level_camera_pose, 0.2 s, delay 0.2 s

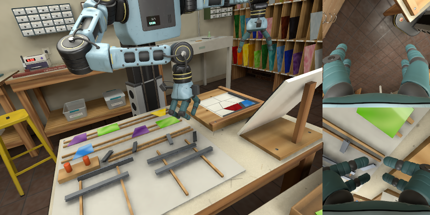R 47 312 531, 0 99 -11, 55 9 83, 23, tips 19 -20 108, 19 20 108, -19 20 108, -19 -20 108. L 430 171 886, 0 100 0, -93 0 36, 112, tips 19 66 131, 19 -66 131, -19 -66 131, -19 66 131. Base. Camera 1211, -6 43 90, 99 13 0
R512578383500599489555509583023t500500500i500500500m500500500r500500500 L607543472500600500407500536112t500500500i500500500m500500500r500500500 B500500500

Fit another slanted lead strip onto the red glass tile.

R478581367499600497596502529019t500501499i500498500m500498500r500502500
